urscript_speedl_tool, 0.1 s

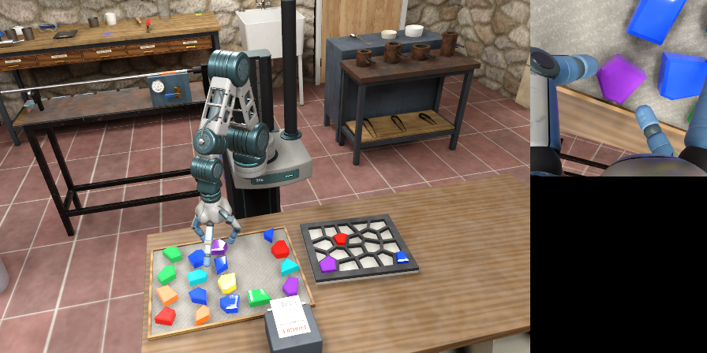R -195 872 979, 0 100 0, -99 0 15, 63, tips 0 -41 158, 124 0 138, 0 41 158, -124 0 138. Base. Camera 1729, -3 55 83, 100 5 0

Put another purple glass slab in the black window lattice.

speedl(in_tool([0.006, -0.004, 0.071, 0.00, 0.00, 0.00]), a=5)
rq_move(170)
set_thumb([0.000, 0.025, 0.000])
set_index([0.000, 0.000, 0.000])
set_middle([0.000, -0.030, 0.000])
set_ring([0.000, 0.000, 0.000])
set_base([0.000, 0.000, 0.00])
